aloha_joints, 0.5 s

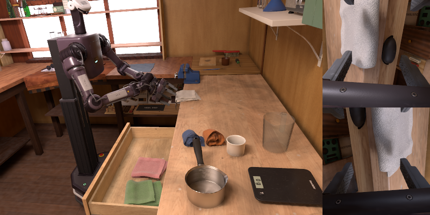R joints 23 22 -54 96 20 -51 -51, 612 -35 891, 83 12 -54, 54 -1 84, 78. L joints 24 27 -54 98 12 -49 -43, 616 55 892, 83 -15 -53, -54 0 -84, 80. Torso joints 753. Base. Camera 770 -1511 1514, -14 90 -42, 99 12 -7
[0.420, 0.475, -0.939, 1.704, 0.211, -0.857, -0.756, 0.72, 0.399, 0.379, -0.947, 1.674, 0.350, -0.894, -0.893, 0.71, 0.753, 0.000, 0.000, 0.000]

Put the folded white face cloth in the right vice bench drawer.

[0.497, 0.394, -0.902, 1.518, 0.131, -0.776, -0.740, 0.72, 0.470, 0.299, -0.890, 1.494, 0.247, -0.818, -0.860, 0.71, 0.753, 0.000, 0.000, 0.000]
